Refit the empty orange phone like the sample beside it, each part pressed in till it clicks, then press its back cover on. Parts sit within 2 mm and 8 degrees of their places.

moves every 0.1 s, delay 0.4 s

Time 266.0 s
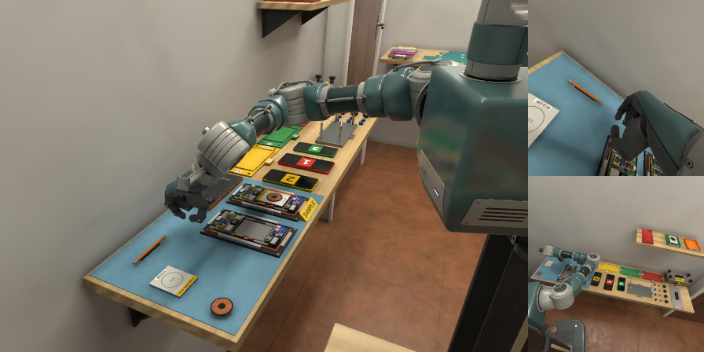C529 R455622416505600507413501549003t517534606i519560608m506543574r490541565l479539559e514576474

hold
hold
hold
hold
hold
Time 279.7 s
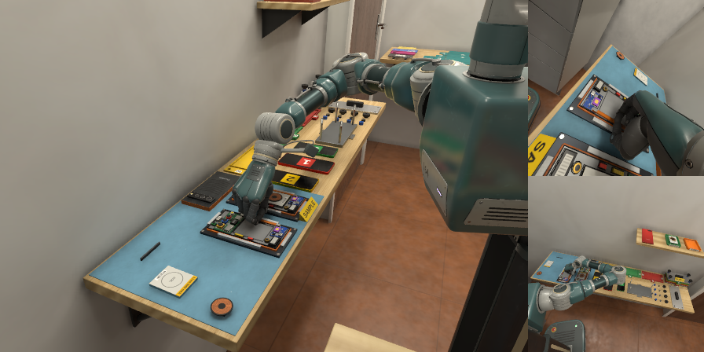C529 R495632430500600499451499413000t516540605i520551604m507545563r490543557l478542551e559566510

R501499498t501507497i499496498m500499502r500500501l501499501
R502497498t501502498i498502500m500499505r500498504l500500503
R501495499t501496500i498507501m500498510r501498508l501498507
R501494499t501494500i498508501m500499509r500498508l501498507
R501495499i499507501m500500507
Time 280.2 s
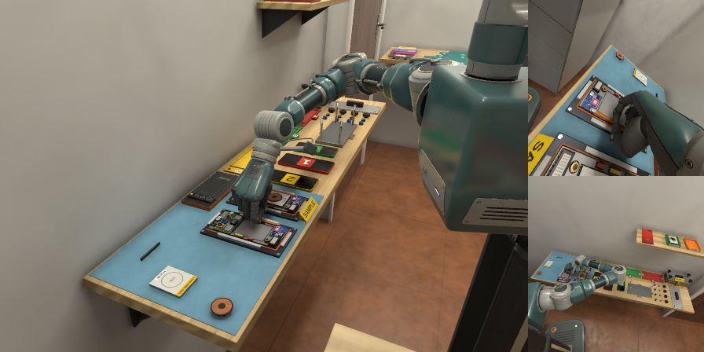C529 R494631430500600500451500413000t517541606i522549606m507546562r489543556l478542551e558565510

R501497499m500500502r500499503l500499503
Ri500501500m499500501
hold
Rm500500501
hold
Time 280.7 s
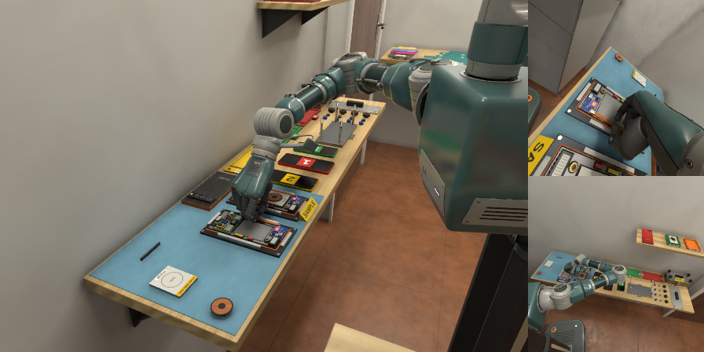C529 R495629430500600500451500413000t517536606i518558608m507544573r490541565l479540558e559565510

hold
R502501500t500504500i500496500
R502502500500499500500t500505500i500495500
R502503500
R502504500500498500500i500495500
R500504499i500496500
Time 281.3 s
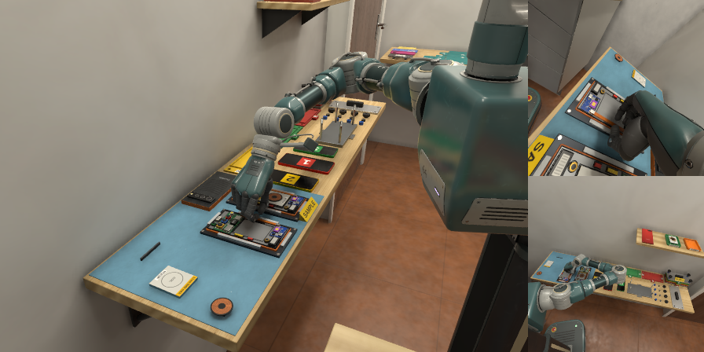C529 R495629430500600500451500413002t517534607i518559608m506543574r490540566l478539560e559565510

R498505498t500503500
R500504499t500504500
R504506500t500502498i500498499m500500498r500501499l501500499
R504513501t501502498m500500497r500500497l501500497
R501520501501500500500m500500497r500500497
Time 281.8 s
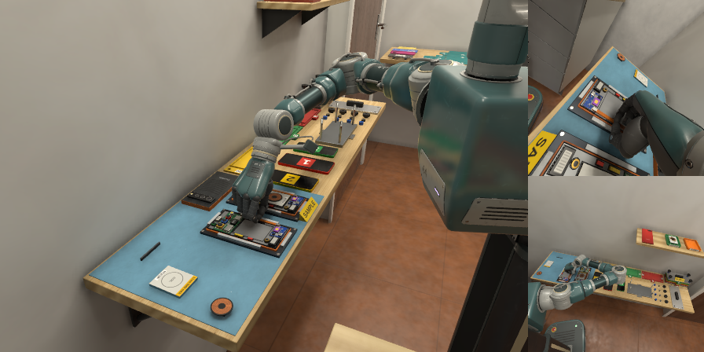C529 R495631430500600500453500412000t517539607i519552608m507543574r490540566l478539560e559565510

R502520502i500498501m500500497r500500497l500500497
Rt501512495i501491498m500500497r500501498l500501498
Rt503521488i503484492m500500497r500501498
Rt504526483i504479488m500500497r500500497l500501498
R503515502r500500498
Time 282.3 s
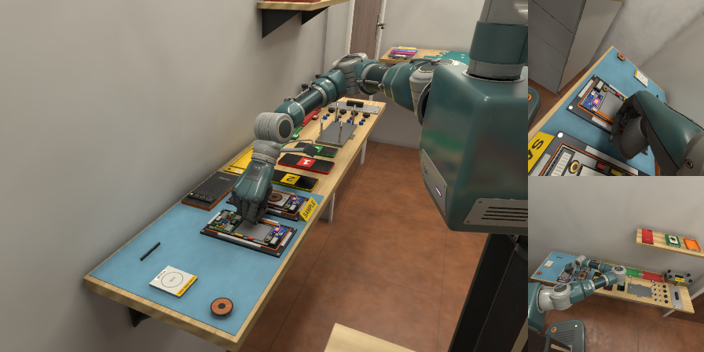C529 R494632430498600499453498412000t518538605i520550603m507544571r490540563l479539557e559566510

R502504501t502516494i502489497m499500500r499500500l501500500
R502493500501501499500t498494505i497512507m500500502r500500503l501499503
R498490497501507499500t497478506i495530508m500500502r500500504l500499504
R494490491501514500500t497474506i496530506m500500502r500500504l500499504e494495499
R491492486501523500500t498479503i498521502m500500502l500500502
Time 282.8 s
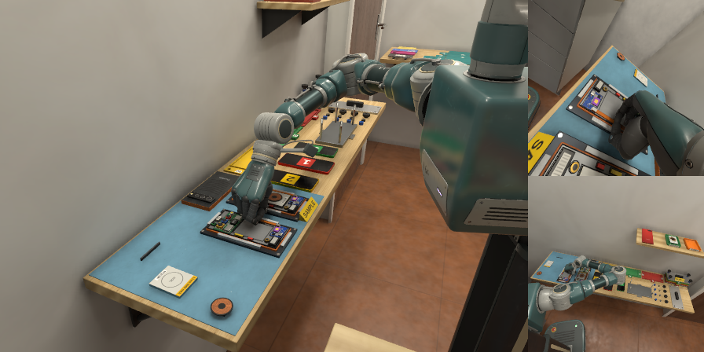C529 R494632430499600499453499412000t518539605i520550604m507544567r490540560l479540554e559566510

R489492483501530501500t500490500m500500505r500500502l500500502
R487493482500533501500l500500501
R486493482500534501500
R485492482500535501500t500499500
R485492481500535500500
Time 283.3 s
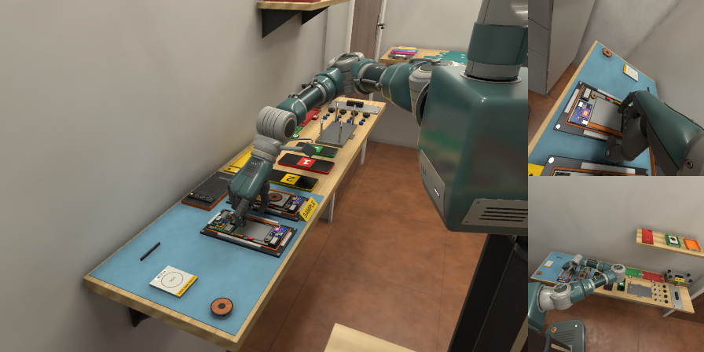C529 R491628427500600501433501426032t514515612i515581613m506544570r490540565l479539559e556565509

R485493481499535500500
R486494481500535500500
R487495482500534500500e459512463
R487495481501534500500e459509460
R486496482501534500500e462509456
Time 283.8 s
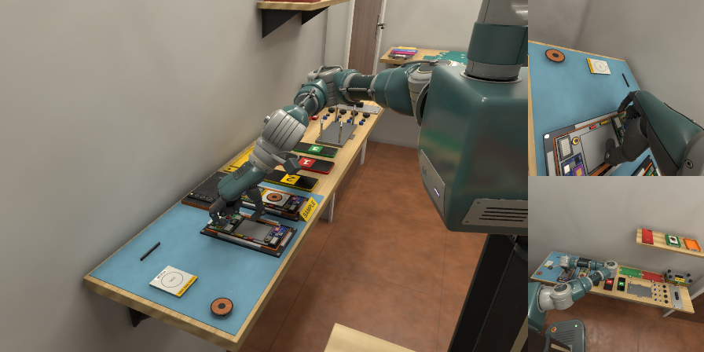C529 R483624418500600500403501477036t515512612i516582613m506544574r490540566l478539560e541572501

R486497481501534500500e466509455
R487498481500534500500e468497456
R487497481500534500500e469484457
R486497482501534500500e471477456
R486498482501534500500e475473458
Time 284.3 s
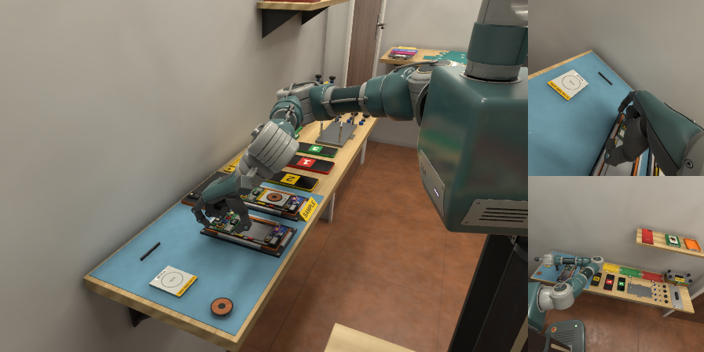C529 R475622409500600500407500538036t515512612i516582613m506544574r490540566l478539560e520578482

R486499482500534500500e479470459
R486499482500534501500e483470459
R487499481500534500500e487476458
R487500481500534500500e490482456
R486501482500534500500e494490458
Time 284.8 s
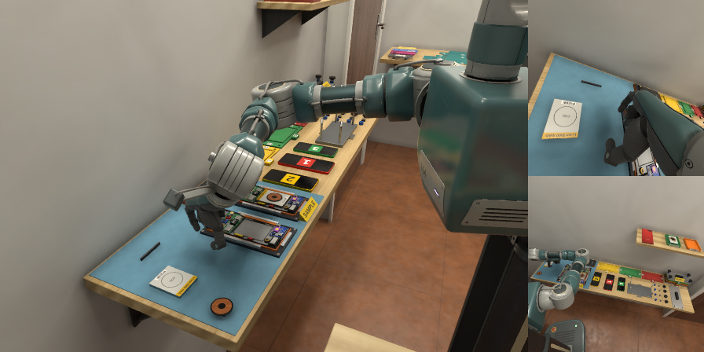C529 R468621400501600500446500584036t515512612i516582613m506544574r490540566l478539560e505571459

R486501482500533500500e497493459
R486502482500533500500e499494456
R487502482500532500500e501497455
R489501486500527501500e503499463
R492501490499520501500e503502473
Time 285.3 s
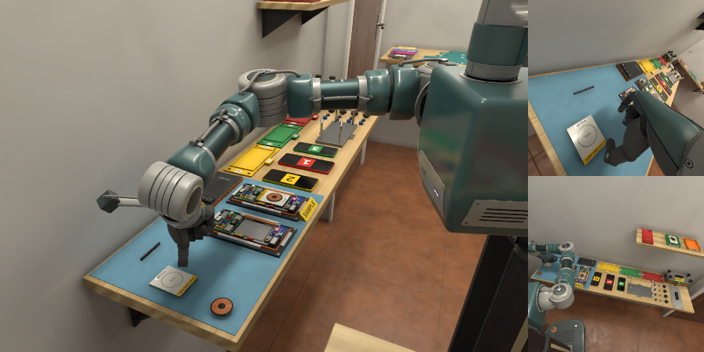C529 R460622391501600500505500600036t515512612i516582613m506544574r490540566l478539560e498560437

R496499495499511501500
hold
R501500500500500500500
hold
hold
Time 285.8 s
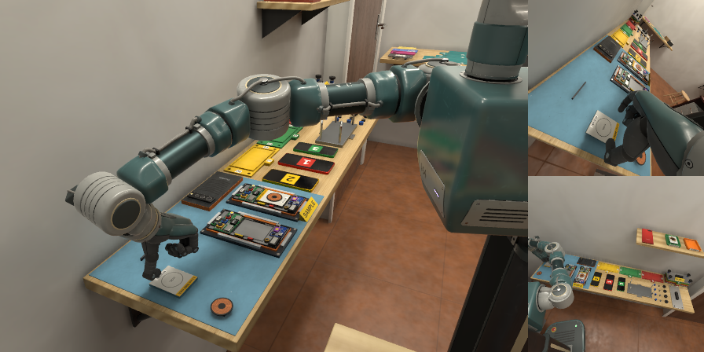C529 R454622384500600500550500587036t515512612i516582613m506544574r490540566l478539560e498558417

hold
hold
R502500501
R502500502
hold
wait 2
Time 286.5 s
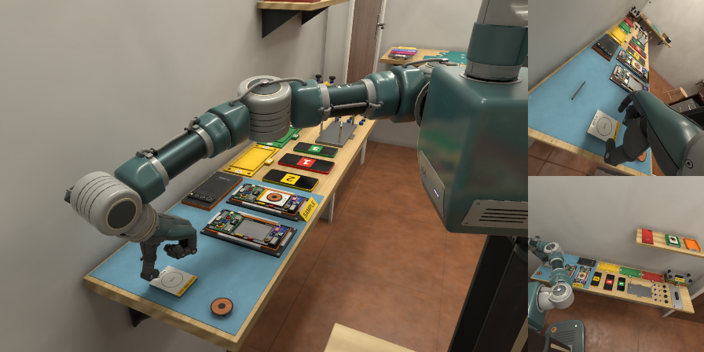C529 R454622384500600500551500586036t515512612i516582613m506544574r490540566l478539560e499558416

R500511501501499500500
R499523503
R500528503e502522494
R500523502
R501516500
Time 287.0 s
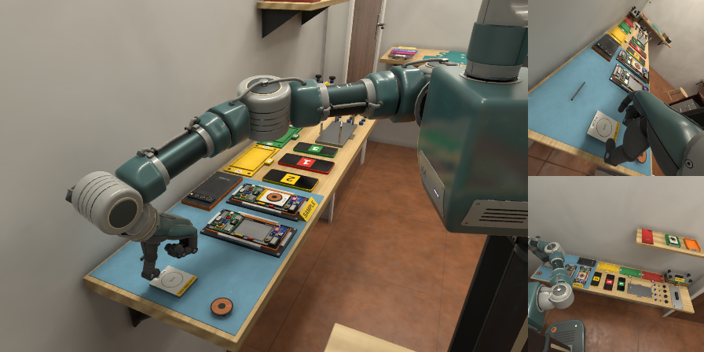C529 R454623384500600500551500586036t515512612i516582613m506544574r490540566l478539560e498558417

R501509500
hold
hold
Ri500494495
hold
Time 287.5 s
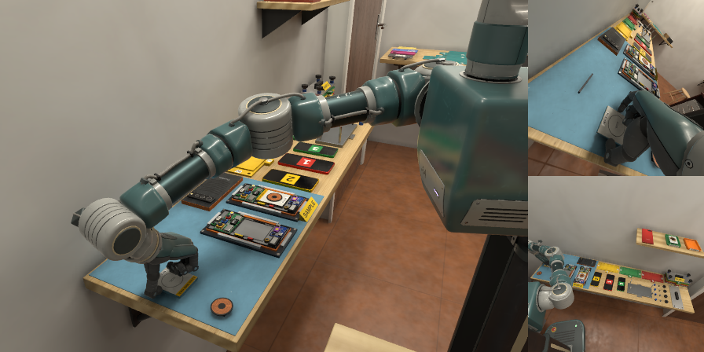C529 R453634385500600500550499587036t515512612i516582613m506544574r490540566l478539560e499566415

Ri500497498
Rt501504499i500499502m500500499l500500499
Rt501506499i500498502m500500497r500500498l500500498
Ri500498502r500500497l501500497
Rm500500497
R502501500m500500497r500500497l501501498
R502500500t500505500r500501498
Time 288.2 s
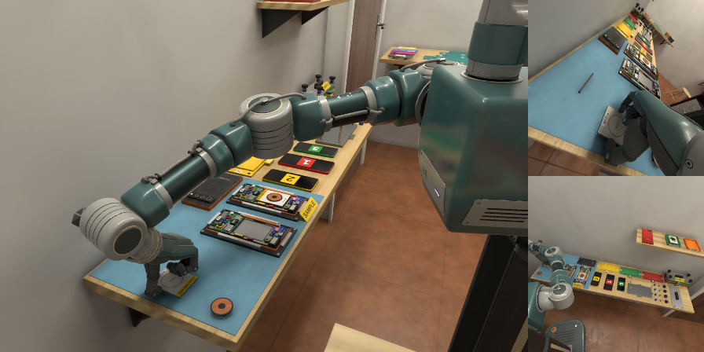C529 R453634385500600500550500587034t515512611i516578609m506544574r490540566l478539560e499566415

R502500500
R502499500
R502498500
R502497500
R501495500t500504499i500497499m500500499r500500499l500500499
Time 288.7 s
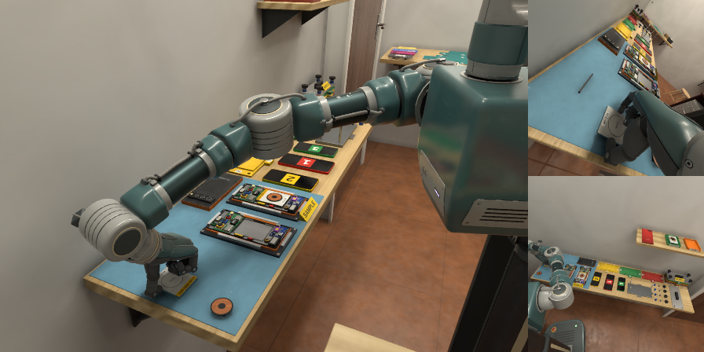C529 R453634385500600501550499587033t515513610i516578610m507544569r490541562l479540556e500566414

R503495502500496500500t500503499
R506496504500490500500i500496499
R509497508500481500500t500504499m500500499r499501499l500500499e497500526
R512496511500473500500t500505499i501495499m500500498r499501498
R514495513500468500500t500506499i501494498l500501498e497488536
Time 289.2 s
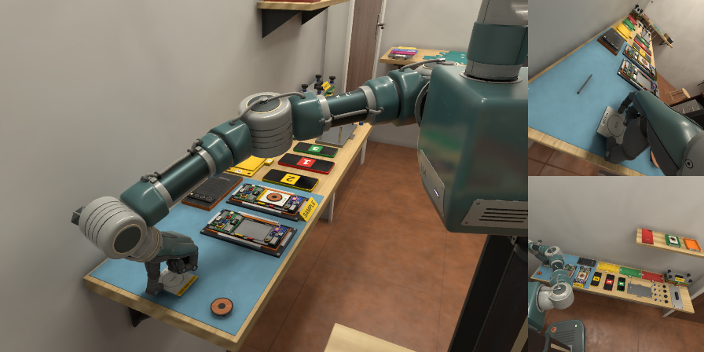C529 R453633385500600500550499587031t515515611i515578611m507544569r490541561l479540556e499566415

R515495514500467501500t500507499i501493498m500501498r500501498e498481535
R516496513500467500500m500501498r500501498l500501498e500483533
R515497513500467500500t501508499m500501498r500501498e502483532
R515497513500467500500m500500498r500501498
R515496513501467500500l500500499
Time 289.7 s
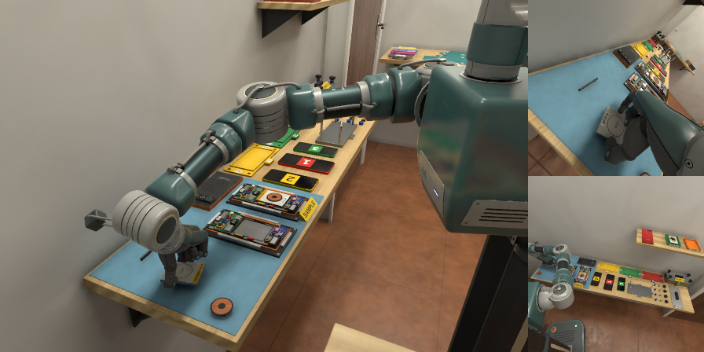C529 R458631389500600500515500599031t515515610i516578611m507544566r490542559l478540554e498563429

R515497513501466500500
R515496513500466500500
R515497513500467500500
R515497513500467500500
R514497513501467500500
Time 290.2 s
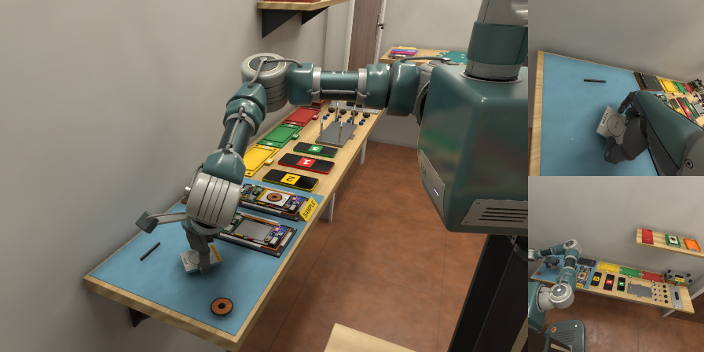C529 R465630397500600500456500590031t515515611i516578611m507545564r490543557l478541552e499554447

R515497513501467500500
R514497513500467500500
R515499513500467500500e528492542
R515499513500466500500e531491540
R515499513500466500500e533490537
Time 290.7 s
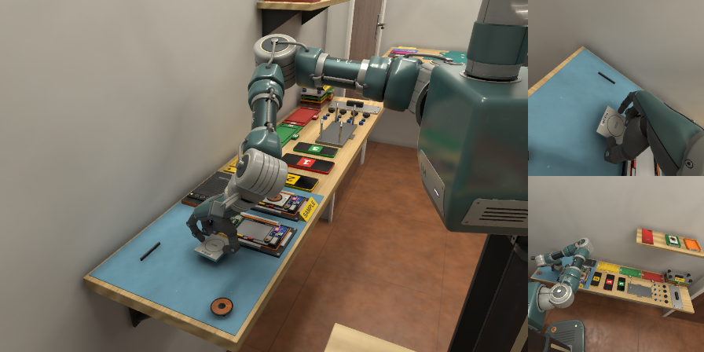C529 R473628404500600500413499549031t516515611i516578611m507545563r490543556l478541551e506547466

R514499513500467500500e535494536
R515500513500467499500e537505534
R515501513501466499500e538510533
R515500513500466500500t499508498i501492498m500501499e535506526
R514501512500467500500e529497520
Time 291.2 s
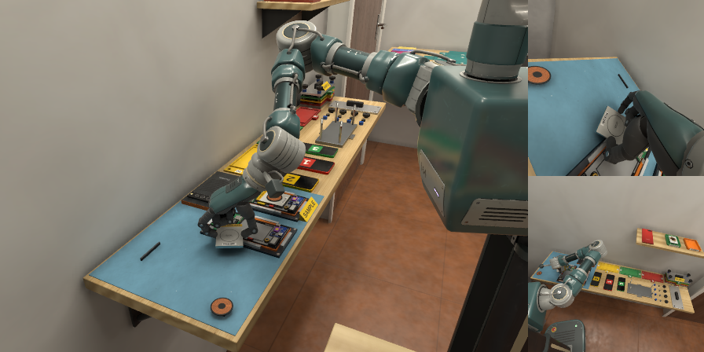C529 R481627410499600500401499490031t516515611i516578611m507545563r490543556l478541551e521543486

R513500511500469500500e518486508
R512500510500472500500
R510500508500477500500e506481500
R508501506501482500500e505493502
R506501502500489500500e504501503
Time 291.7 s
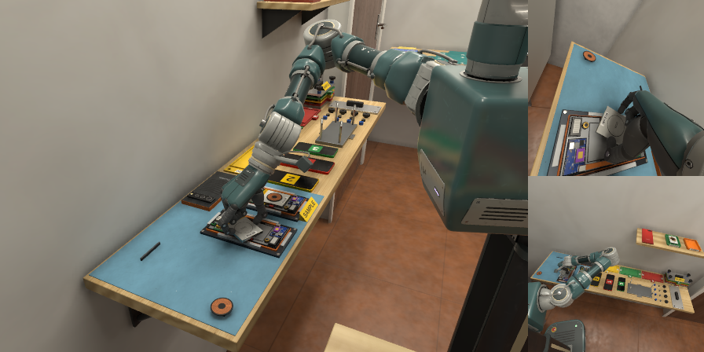C529 R488628417500600500423500436032t515515611i516578611m507545563r490543556l478541551e539544501

R503500500500496500500
hold
hold
hold
hold
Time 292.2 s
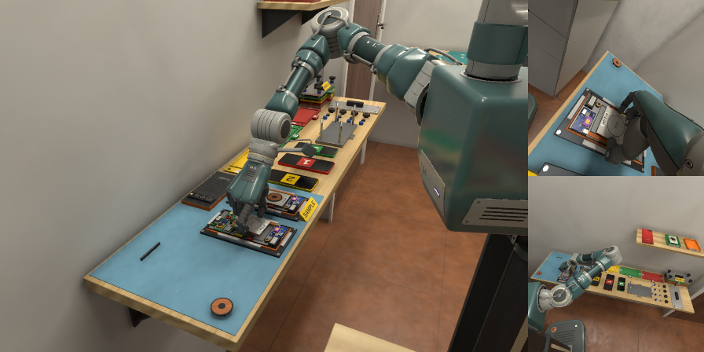C529 R493628422500600499451499413032t515515610i516578611m507546562r490543556l478541551e542538502

R501500497
hold
hold
hold
R503502497
R504505495e499508501
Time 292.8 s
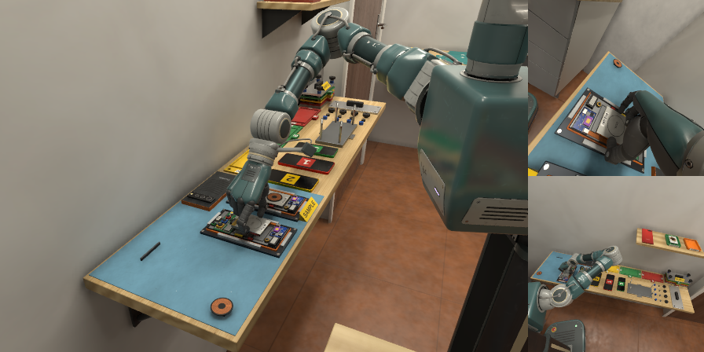C529 R493628422500600499451499413032t515515610i516578611m507546562r490543556l478541551e542538502

R503506495e499512501
R501505498e500510501
Re501506501
R501502499
hold
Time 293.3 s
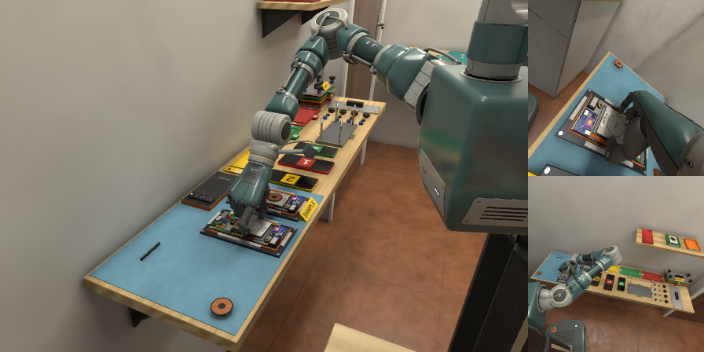C529 R493629420500600499452499412032t515515610i516578611m507546562r490543556l478541551e541539502

hold
Rt501506500i501495499
R501501499t500502500i500498500e502505502
R501500499t500500501i500500501e504508504
R501500499t499499502i499502502e505509505
R501497499i500502502e506507505
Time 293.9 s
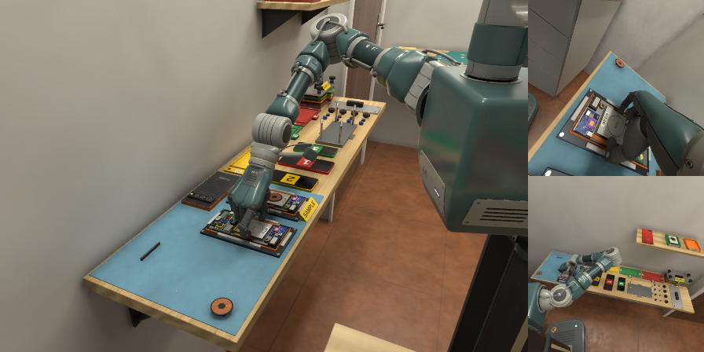C529 R493630420500600499452499413032t515515610i516578610m507546562r490543556l478541551e542541502

R501494499t499499502i500501502e506505504
Rt500499501i500501501m500500501r500499501l500500501
Rt501499501i500501501m500499505r500498503
Rt501498500i500502500m500499506r500499503l501498505
Ri500502500m500500506r500498506l501499503
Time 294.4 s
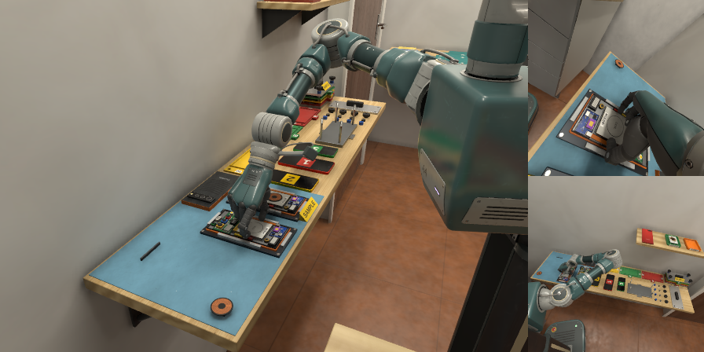C529 R493629420500600500452499413034t514514611i515579612m507546562r490543556l478541551e543544503

Rm500500506r500499505l501498504
Rm500499505r500500504l501498503
R500500499t501506494i501495494m500499504r500500504l501499504
R499501500t502511494i502490494e502503502
R499502501t500508499i500493499m499500500r500500501l500501501e503508502
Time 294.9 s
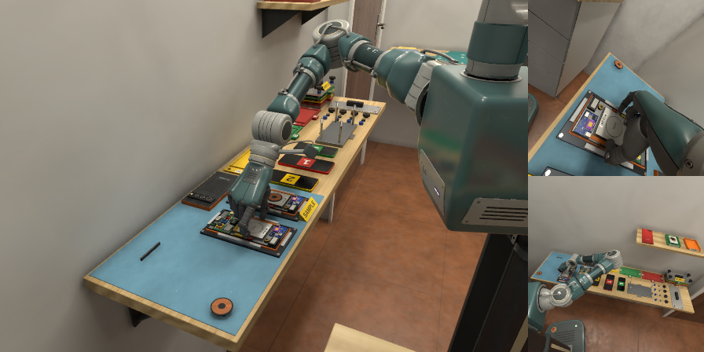C529 R493628420500600499452499413036t515512613i515581613m507545568r490541560l478540555e544545504

R499502502t500500499i499501499m500500501l500501501e503508502
R498502501t500502499i500498499e502506502
R498501501501500500500t501507496i502489495m500500499r500500499l500500499e500504500
R498503500t501501499i501497500m499500500r500499500l501500500
R498504499t501504499i501496499m500500499
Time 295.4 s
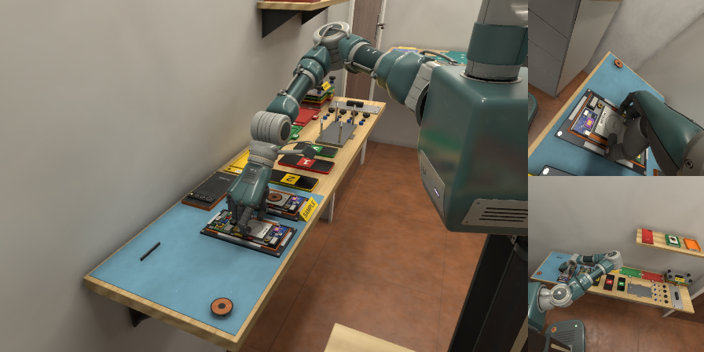C529 R493629421500600500452499413024t516520609i516574610m506544574r490541566l479539559e544546504

R500504499t500498500i499504501m500500501r500500501l500500501
R502504499t500499500
R503508500i499504501
R502515501t500498501i499504502
R502518501t500497502
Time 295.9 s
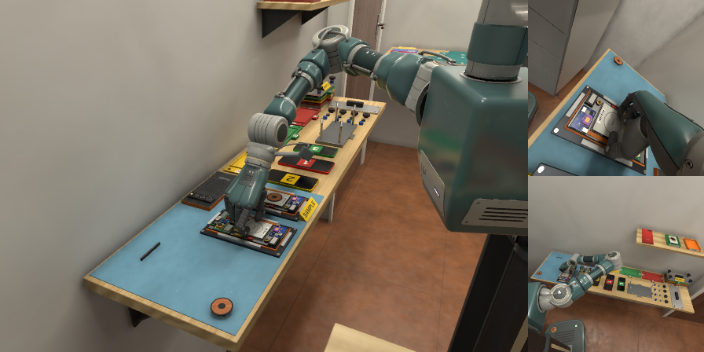C529 R491631422500600500452500413018t517524606i518569607m506544574r490540566l479539559e544548504

Ri499505504
hold
Ri498506505
R502517501t500496504i498507505
R502510501t500491504i498513505
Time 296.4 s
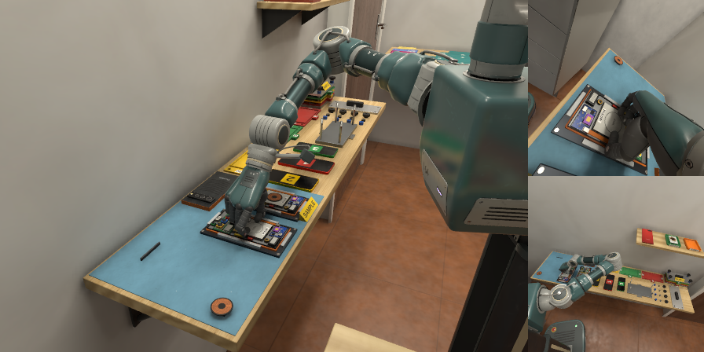C529 R491631422498600500451499413018t516523604i517570605m506544574r490540566l478539560e543549504

R501498500t499490504i497514505
R499490492t499488504i497515505
R497487478i498512503
R494484460t500501499i500500499
R490482445t500504498i501494498
R487483435t500505498i501492498
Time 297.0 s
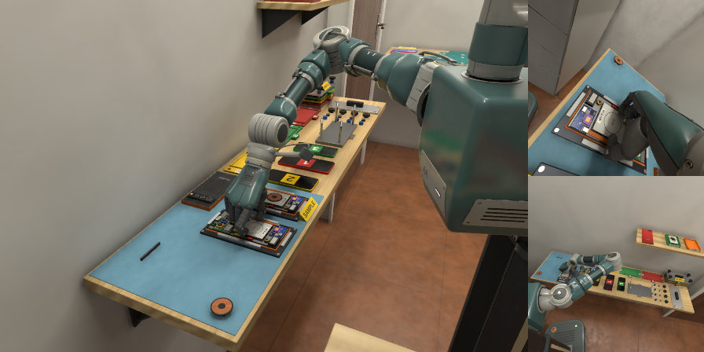C529 R491630422500600500451500413030t516516608i516578609m506544574r490540566l478539560e544549504

R486486432
R487492432e454497450
R487496433i500499499e458500446
R489500440e466504449
R491502453t501500500e477505461
